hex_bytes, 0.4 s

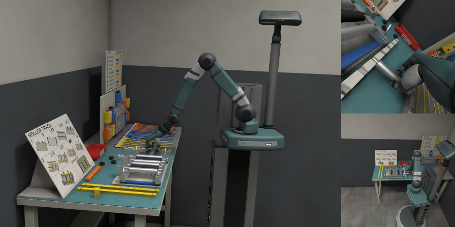R -81 603 1920, 0 100 5, -100 0 9, 8, tips 15 30 124, 15 63 125, 7 44 64. Base. Camera 628, 1 19 98, 100 -4 0

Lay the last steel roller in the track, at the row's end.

7E97F9587800800800FFF8008008008008008007F480D7F9800800800
